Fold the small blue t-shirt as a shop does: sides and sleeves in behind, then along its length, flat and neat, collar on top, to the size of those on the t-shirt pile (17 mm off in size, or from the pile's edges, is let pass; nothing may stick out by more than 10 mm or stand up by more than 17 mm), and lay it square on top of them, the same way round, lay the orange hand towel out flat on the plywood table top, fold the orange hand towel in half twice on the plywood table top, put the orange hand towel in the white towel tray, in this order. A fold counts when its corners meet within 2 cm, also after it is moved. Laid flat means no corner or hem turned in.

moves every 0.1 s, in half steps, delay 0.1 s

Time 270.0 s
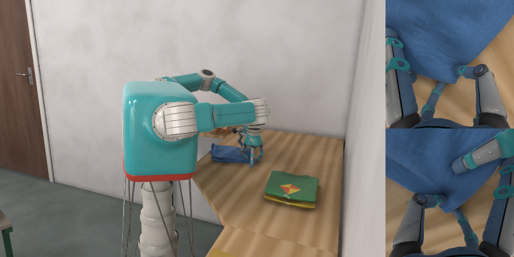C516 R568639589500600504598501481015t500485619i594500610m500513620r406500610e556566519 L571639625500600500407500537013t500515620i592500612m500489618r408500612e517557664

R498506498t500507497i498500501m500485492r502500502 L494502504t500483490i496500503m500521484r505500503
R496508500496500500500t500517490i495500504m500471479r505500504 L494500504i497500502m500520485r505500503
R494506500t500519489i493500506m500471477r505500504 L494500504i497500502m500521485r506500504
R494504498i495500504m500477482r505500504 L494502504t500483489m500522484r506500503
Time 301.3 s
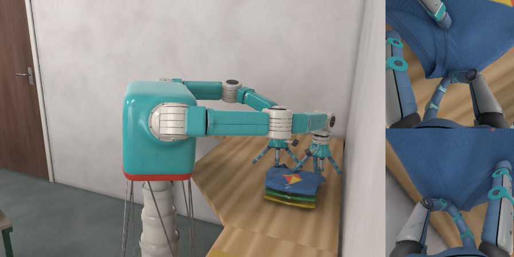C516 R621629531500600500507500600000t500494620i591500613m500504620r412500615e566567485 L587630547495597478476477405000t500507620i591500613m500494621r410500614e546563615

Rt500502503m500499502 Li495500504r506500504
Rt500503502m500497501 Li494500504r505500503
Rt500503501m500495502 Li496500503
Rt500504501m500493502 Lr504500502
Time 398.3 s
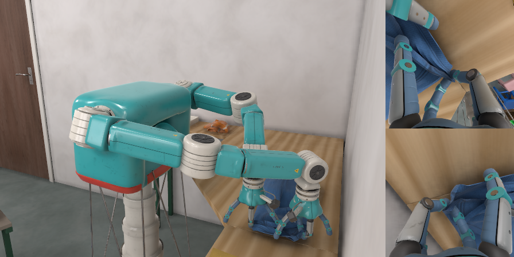C516 R579635441505599509497492600000t500492621i575500622m500505619r424500622e505572429 L544634454501600501475502403000t500509621i585500618m500495619r424500622e548561524

R504480508502512500500 L511482523502512500500
R504482508504514500500 L511482525502512500500
R504484508504514500500 L513482525502512500500
R504484508502514498500 L514482527504514498500
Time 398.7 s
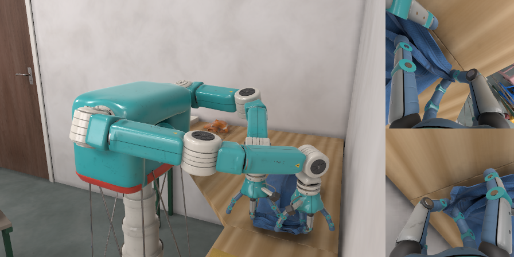C516 R580631443506599510505490599000t500492621i575500622m500505619r424500622e505571430 L546631458501600502468502405000t500509621i585500618m500495619r424500622e551559527

R505484510502516498500 L514484529504516498500
R506484508504516498500 L514486529504516498500
R503488510504512500500 L513488525504512498500
R502490506502510500500 L507492516504508498500
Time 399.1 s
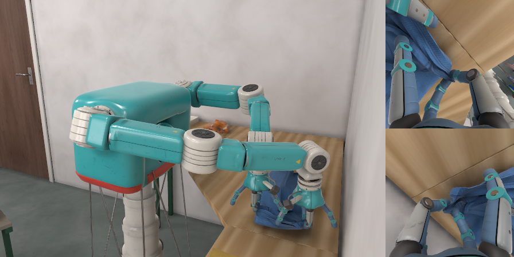C516 R582629444508599512517487598000t500492621i575500622m500505619r424500622e506569430 L549629464502600505458505410000t500509621i585500618m500495619r424500622e555556532

R500494504 L503494510502504498500
L500496504
hold
hold
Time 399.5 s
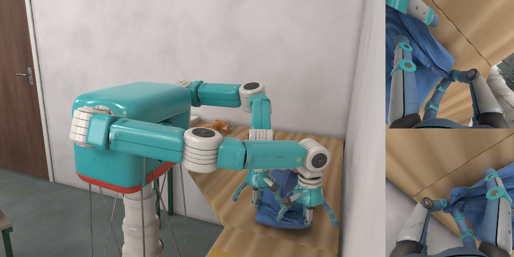C516 R582628445508599512521486597000t500492621i575500622m500505619r424500622e506569431 L551628466503600506454507411000t500509621i585500618m500495619r424500622e556555533

hold
hold
B500500501
B501500505
B501500510
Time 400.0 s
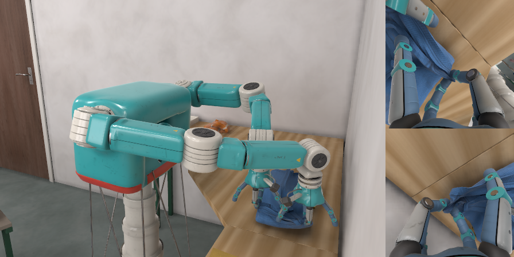C516 R582628446508599512521486597000t500492621i575500622m500505619r424500622e506569431 L551628466503600506455507411000t500509621i585500618m500495619r424500622e556555533

B501500514
B501501515
B501501511
B501502506
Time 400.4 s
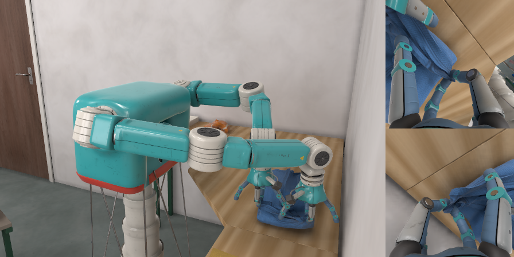C516 R585628449508599513517486598000t500492621i575500622m500505619r424500622e509569432 L553628469503600506458507410000t500509621i585500618m500495619r424500622e556555536

hold
hold
hold
hold
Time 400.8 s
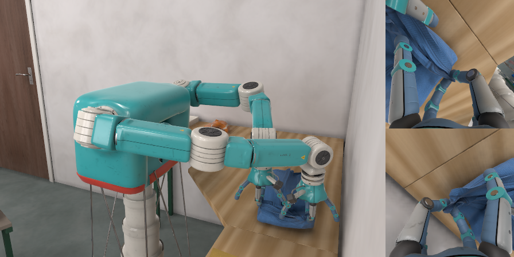C516 R586628450508599513517486598000t500492621i575500622m500505619r424500622e510569432 L553628470503600506458507409000t500509621i585500618m500495619r424500622e555555537

B500500500
hold
hold
hold
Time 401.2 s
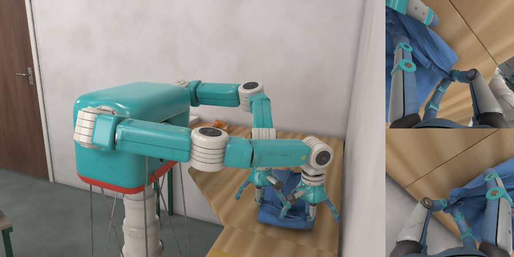C516 R586628450508599513517486598000t500492621i575500622m500505619r424500622e510569433 L553628470503600506458507409000t500509621i585500618m500495619r424500622e555555537

hold
hold
hold
hold
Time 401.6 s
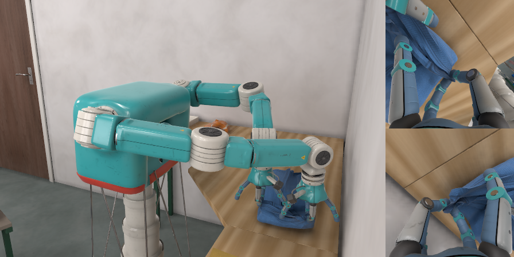C516 R586628450508599513517486598000t500492621i575500622m500505619r424500622e510569433 L553628470503600506458507409000t500509621i585500618m500495619r424500622e555555537

hold
hold
hold
hold
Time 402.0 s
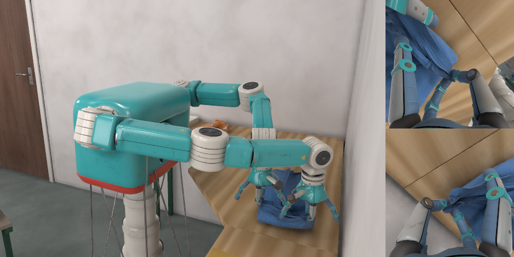C516 R586628450508599513517486598000t500492621i575500622m500505619r424500622e510569433 L553628470503600506458507409000t500509621i585500618m500495619r424500622e555555537

hold
hold
hold
R494496506500502502500 L494496508500502500500
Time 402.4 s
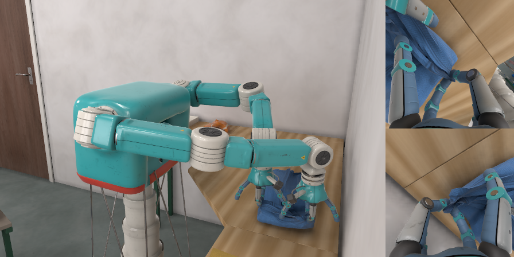C516 R586628450508599513517486598000t500492621i575500622m500505619r424500622e510569433 L553628470503600506458507409000t500509621i585500618m500495619r424500622e555555537

R489496509500502504500 L491496514500504500500
R487494513502502504500 L489496515500504500500
R487496511502504504500 L491496514500504500500
R492496508 L493496510
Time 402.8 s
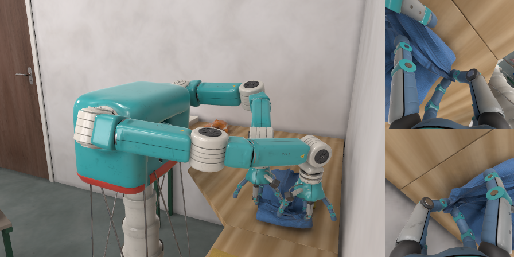C516 R583628452505599513519486597000t500492621i575500622m500505619r424500622e510569432 L551628472503600506455507411000t500509621i585500618m500495619r424500622e557554539

hold
hold
hold
B500500505
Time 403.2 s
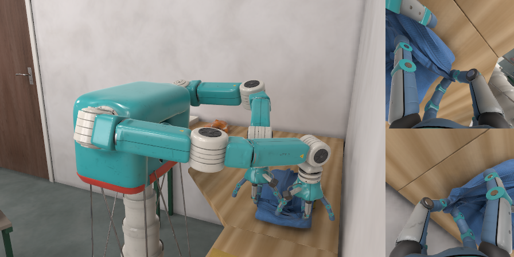C516 R583627453504599513520486597000t500492621i575500622m500505619r424500622e510569431 L551627473503600506455507411000t500509621i585500618m500495619r424500622e557554539

B500500518
B501500536
R498496504 L500498504 B501501550
B501503555
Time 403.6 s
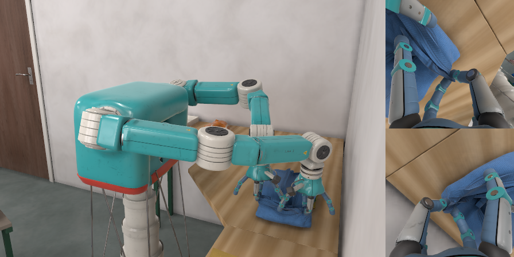C516 R587627462504599514512486598000t500492621i575500622m500505619r424500622e514569434 L554627480503600507462507408000t500509621i585500618m500495619r424500622e556554544

R502500502 B501505551
B501507540
B501509522
R496496496
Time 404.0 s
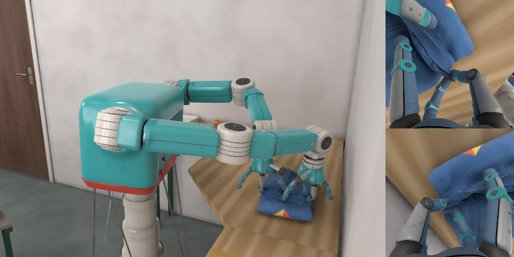C516 R595628480501599514498486599000t500492621i575500622m500505619r424500622e527569444 L559628493502600507475507403000t500509621i585500618m500495619r424500622e551554559

L494494498
R496496498 L496496498
hold
hold
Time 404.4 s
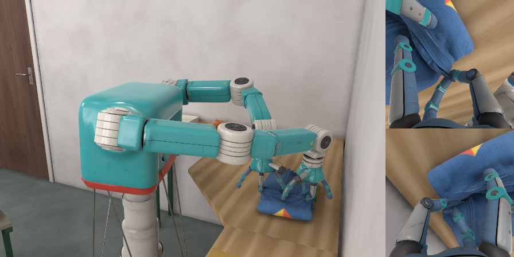C516 R594628480501599514498486599000t500492621i575500622m500505619r424500622e527569443 L559628493502600507475507403000t500509621i585500618m500495619r424500622e550554559

hold
B500500500
hold
hold
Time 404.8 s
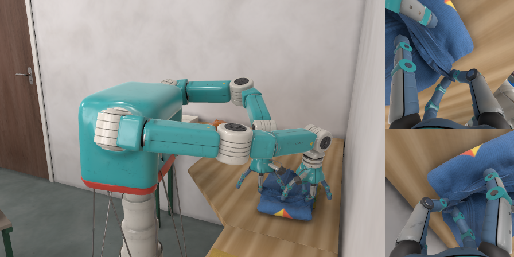C516 R593627480502599514498486599000t500492621i575500622m500505619r424500622e526569443 L558628493502600507475507403000t500509621i585500618m500495619r424500622e549554559

hold
hold
hold
hold
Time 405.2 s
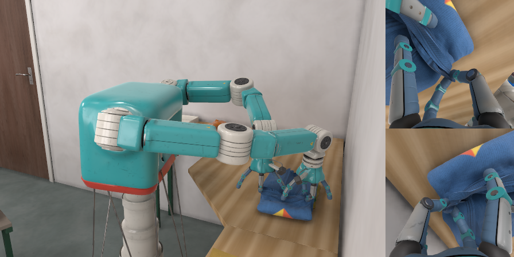C516 R594628480501599514498486599000t500492621i575500622m500505619r424500622e527569443 L558628493502600507475507403000t500509621i585500618m500495619r424500622e550554559

R498490500498504500500 L500488502498502500500
R498482498496508500500 L502480506496506500500
R498474496492512500500 L503474512494512502500
R498472494490516499500 L507474514492518504500
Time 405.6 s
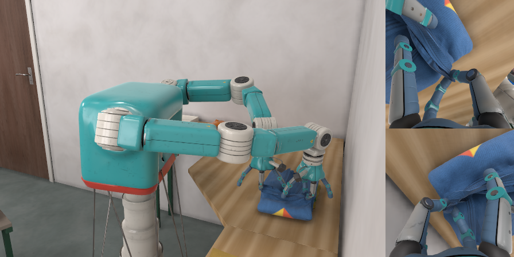C516 R594625479502599511504489599000t500492621i575500622m500505619r424500622e527567443 L559625494502600504471504404000t500509621i585500618m500495619r424500622e551552562

R498476494492520500500 L511478519492522504500
R498482492492524502500 L513484521492522504500
R498490494492522502500 L511490517494520504500
R498494498494516500500 L509494515496516502500
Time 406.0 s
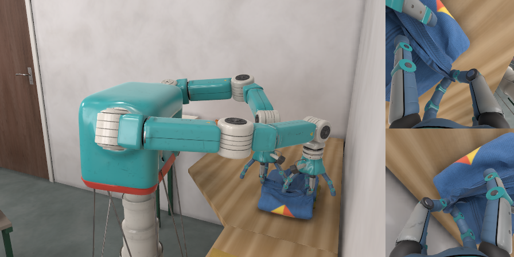C516 R594621478503600504519495598000t500492621i575500622m500505619r424500622e527565444 L562621498499600498456498410000t500509621i585500618m500495619r424500622e552552569

L504496508
hold
hold
hold
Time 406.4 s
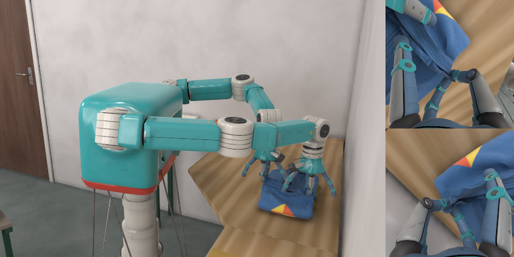C516 R594621477503600503523496597000t500492621i575500622m500505619r424500622e527565444 L563621499499600497453497412000t500509621i585500618m500495619r424500622e552552570

hold
hold
hold
hold
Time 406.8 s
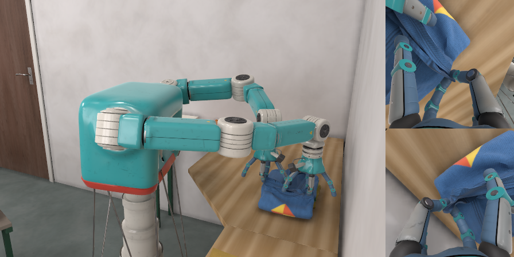C516 R594621477503600503523496597000t500492621i575500622m500505619r424500622e527565444 L563621499499600497453497412000t500509621i585500618m500495619r424500622e552552570

B502500504
B506500517
B512501535
R500498504 L500498504 B517502549
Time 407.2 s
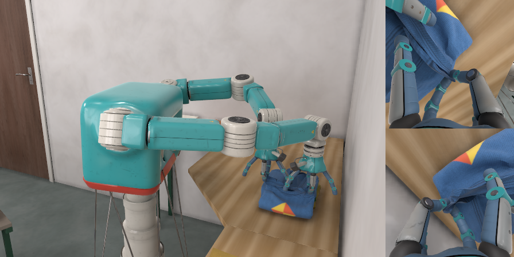C516 R598621485503600503517496598000t500492621i575500622m500505619r424500622e534565447 L566621504499600498458497409000t500509621i585500618m500495619r424500622e552552575

B521504553
R500498502 L502498502 B522506552
B521508542
L498498500 B517510526
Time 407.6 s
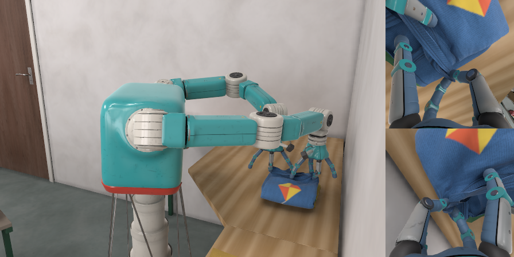C516 R611621513502600504497497600000t500492621i575500622m500505619r424500622e555565463 L575621525499600497478497403000t500509621i585500618m500495619r424500622e546552592

R498496496 B513512511
R498496494 L496496496 B508513497
hold
hold
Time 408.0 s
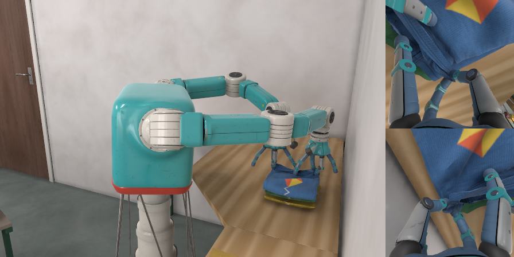C516 R614621516502600504494497600000t500492621i575500622m500505619r424500622e560565465 L578621528499600497480497402000t500509621i585500618m500495619r424500622e547552594

R496496502500500500500
hold
hold
hold
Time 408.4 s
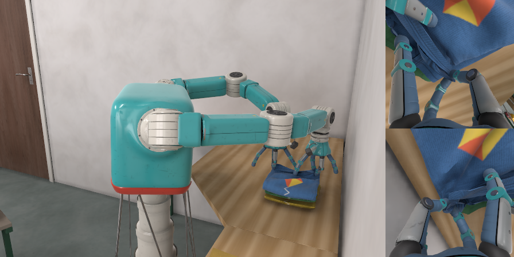C516 R614621515502600504495496600000t500492621i575500622m500505619r424500622e559565464 L578621527499600497480497402000t500509621i585500618m500495619r424500622e548552593

hold
B500500500
hold
hold
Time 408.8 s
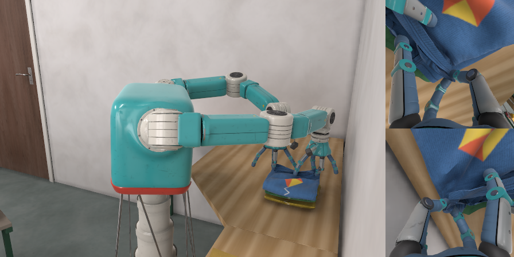C516 R613621515502600504495496600000t500492621i575500622m500505619r424500622e559565464 L577621527499600497480497402000t500509621i585500618m500495619r424500622e548552593

hold
hold
hold
R496496502 L498496502
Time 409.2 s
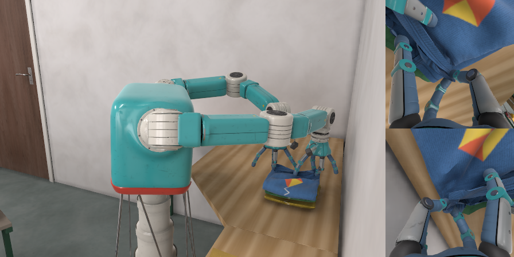C516 R614621515502600504495496600000t500492621i575500622m500505619r424500622e559565464 L578621527499600497479497402000t500509621i585500618m500495619r424500622e548552593

R500498502498502498500 L500498506496502502500
R502502504496504498500 L501502510490504503500
R500504506494508498500 L503504516484506503500
R500504506490510495500 L507506520480510505500
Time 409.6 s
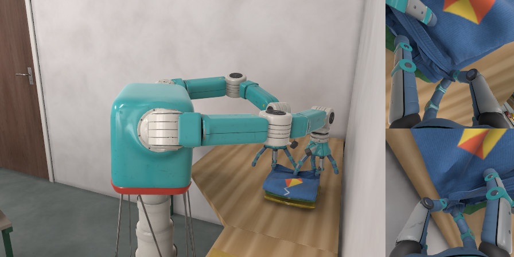C516 R614622516503600501498499600000t500492621i575500622m500505619r424500622e559565467 L578622529497599490477490403000t500509621i585500618m500495619r424500622e548554598

R502504506490510495500 L507508522478510507500
R502506508490510495500 L507508520478510507500
R502508508490510495500 L507508522478510507500
R502506508490510495500 L507506522478510507500
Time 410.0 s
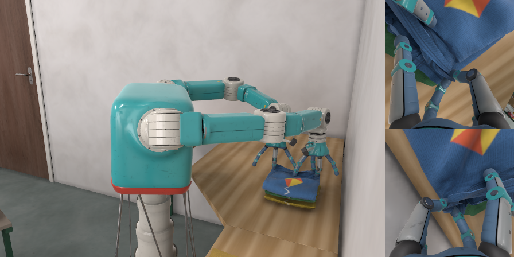C516 R615624517506600493506506600000t500492621i575500622m500505619r424500622e556566475 L580624533491596474470473408000t500509621i585500618m500495619r424500622e545560607

R502502506492508496500 L503506518482508505500
R500502504494506496500 L501504512486506503500
R500500500
R500498498 L500498500
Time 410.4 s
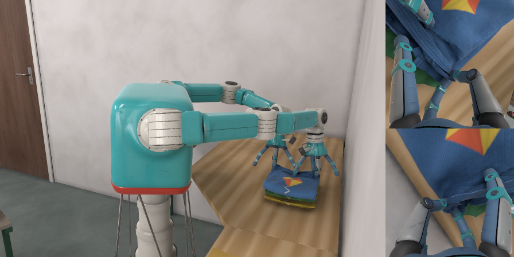C516 R615625518507599489510510599000t500492621i576500622m500505619r424500622e553566482 L581625535487593465468462413000t500509622i585500618m500495619r424500622e544564611

hold
hold
hold
hold
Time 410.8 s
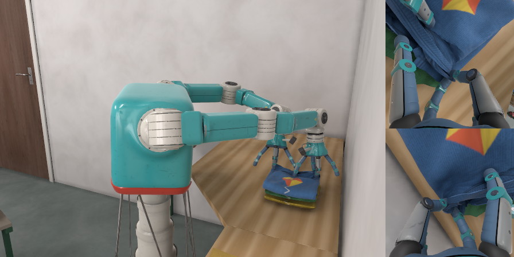C516 R615625518508599489510510599000t500492621i576500621m500505619r424500622e552566482 L581625535487593465468463413000t500509622i585500618m500495619r424500622e544565611

R500502500 L498504500
R500508500502500498500 L498510502
R498510502 L498512502
R500510498502500500500 L500510500
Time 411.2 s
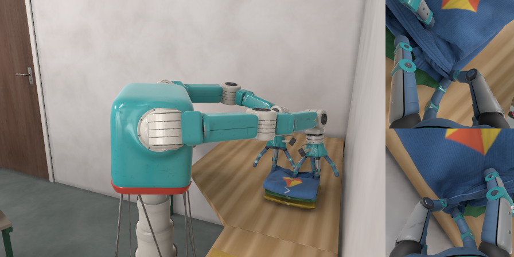C516 R615626518508599490510510599000t500492621i576500621m500505619r424500622e553567482 L581627536487593465468463413000t500509621i585500618m500495619r424500622e544565611

L500506500
hold
R498504500500500498500
L498498500
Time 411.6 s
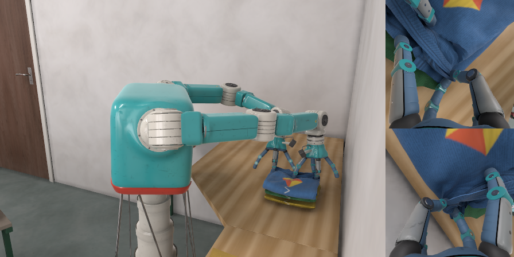C516 R615627518507599490510509599000t500492621i577500621m500505619r424500622e553567482 L581628536487593465468463413000t500509621i585500618m500495619r424500622e544566611

hold
hold
hold
hold
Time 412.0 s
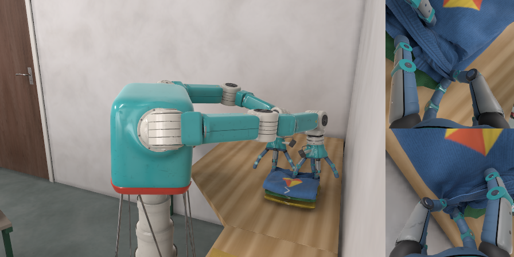C516 R615627518507599491511509599000t500492621i576500621m500505619r424500622e553567480 L581628536487593465468463413000t500509621i585500618m500495619r424500622e544566611

hold
L498500500
hold
hold
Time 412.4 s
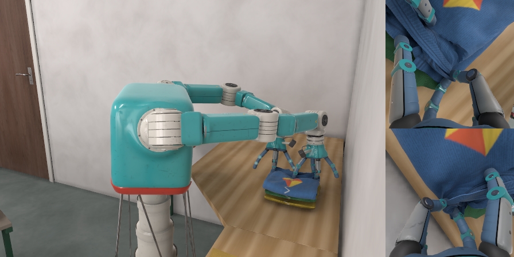C516 R615627518507599491511509599000t500492621i576500621m500505619r424500622e553567480 L581629536487593465468463413000t500509621i585500618m500495619r424500622e544566611

hold
hold
hold
hold
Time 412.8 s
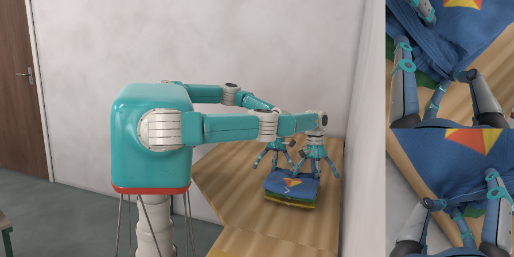C516 R615627518507599491511509599000t500492621i576500621m500505619r424500622e553567480 L581629536487593465468463413000t500509621i585500618m500495619r424500622e544566611

hold
hold
hold
hold
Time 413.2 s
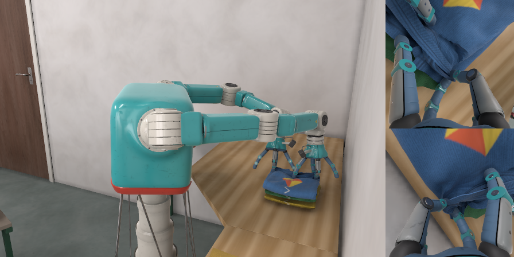C516 R615627518507599491511509599000t500492621i576500621m500505619r424500622e553567480 L581629536487593465468463413000t500509621i585500618m500495619r424500622e544566611

hold
hold
hold
hold
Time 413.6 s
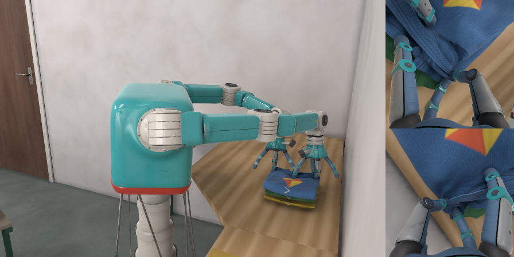C516 R615627518507599491511509599000t500492621i576500621m500505619r424500622e553567480 L581629536487593465468463413000t500509621i585500618m500495619r424500622e544566611

hold
hold
hold
hold
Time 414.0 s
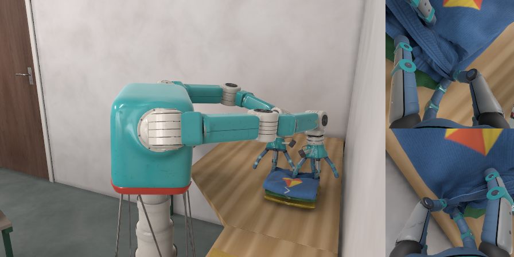C516 R615627518507599491511509599000t500492621i576500621m500505619r424500622e553567480 L581629536487593465468463413000t500509621i585500618m500495619r424500622e544566611

hold
hold
hold
hold
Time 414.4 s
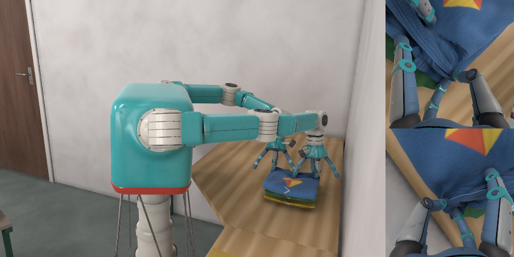C516 R615627518507599491511509599000t500492621i576500621m500505619r424500622e553567480 L581629536487593465468463413000t500509621i585500618m500495619r424500622e544566611

hold
hold
hold
hold
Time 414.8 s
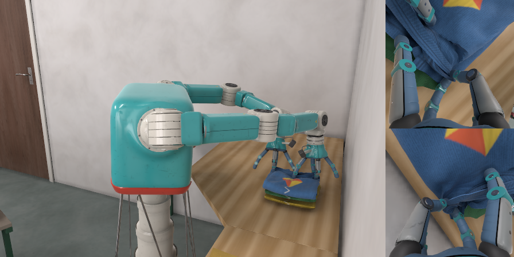C516 R615627518507599491511509599000t500492621i576500621m500505619r424500622e553567480 L581629536487593465468463413000t500509621i585500618m500495619r424500622e544566611

hold
hold
hold
hold
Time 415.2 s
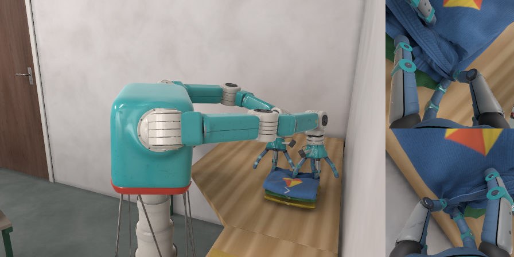C516 R615627518507599491511509599000t500492621i576500621m500505619r424500622e553567480 L581629536487593465468463413000t500509621i585500618m500495619r424500622e544566611

hold
hold
hold
hold
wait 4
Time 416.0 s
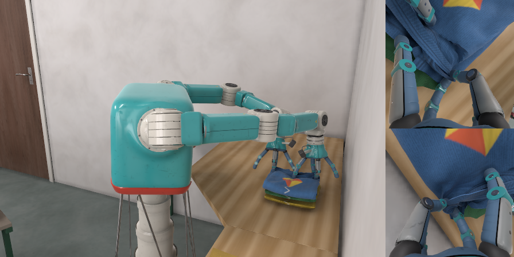C516 R615627518507599491511509599000t500492621i576500621m500505619r424500622e553567480 L581629536487593465468463413000t500509621i585500618m500495619r424500622e544566611

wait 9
R500502502 L500500500
L500502500
R502502504502500498500 L500502502
R504502506506500498500 L502500506
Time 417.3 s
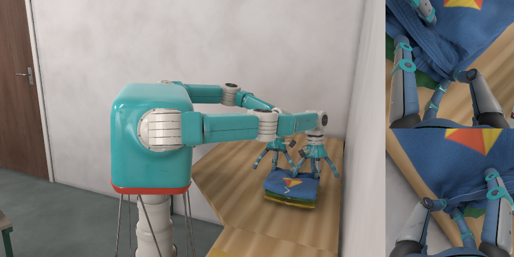C516 R615627518507599491511509599000t500492621i576500621m500505619r424500622e553567480 L581629536487593465468463413000t500509621i585500618m500495619r424500622e544567611

R503502510506500496500 L503500510
R505502510506500496500 L503500510
R505502512508500496500 L503500510
R503502512508500498500 L503500512
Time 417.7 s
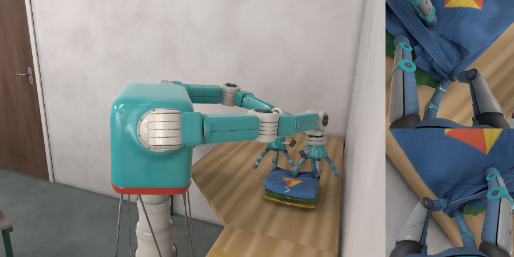C516 R616627520508600495510504599000t500492621i578500620m500505619r424500622e554567480 L582629537487593465467462413000t500509621i585500618m500495619r424500622e543567612

R503502510508500498500 L503500512
R503500512506500496500 L501500510
L502500506
R502502504502500498500
